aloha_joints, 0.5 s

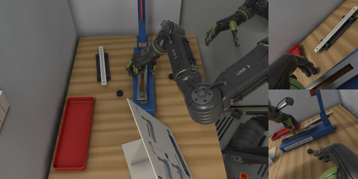R joints 2 15 -33 135 43 -68 54, 276 77 132, -34 81 -47, 94 34 -10, 96, tips 15 -12 123, 21 106 124, 4 106 125, -13 107 122, -28 104 102. L joints 46 67 -53 116 36 -90 79, 460 381 96, -3 7 -100, -79 -61 -1, 60, tips 15 -9 124, 24 -84 125, 6 -85 125, -10 -40 66, -21 -39 59. Torso joints 432. Base. Camera 26 915 839, 42 -47 -78, -78 -63 -5
[0.804, 1.168, -0.931, 2.032, 0.624, -1.572, 1.376, 0.63, 0.015, -0.009, 0.124, 0.024, -0.084, 0.125, 0.006, -0.085, 0.125, -0.010, -0.040, 0.066, -0.021, -0.039, 0.059, 0.027, 0.261, -0.579, 2.360, 0.752, -1.187, 0.937, 1.00, 0.015, -0.012, 0.123, 0.021, 0.106, 0.124, 0.004, 0.106, 0.125, -0.013, 0.107, 0.122, -0.028, 0.104, 0.102, 0.432, 0.000, 0.000, 0.000]

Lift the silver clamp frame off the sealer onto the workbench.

[0.787, 1.172, -0.937, 2.030, 0.603, -1.545, 1.381, 0.53, 0.015, -0.014, 0.124, 0.024, -0.079, 0.125, 0.006, -0.079, 0.125, -0.010, -0.040, 0.066, -0.021, -0.039, 0.059, 0.027, 0.261, -0.580, 2.360, 0.751, -1.187, 0.936, 1.00, 0.015, -0.012, 0.123, 0.021, 0.106, 0.124, 0.004, 0.106, 0.125, -0.013, 0.107, 0.122, -0.028, 0.104, 0.102, 0.432, 0.000, 0.000, 0.000]
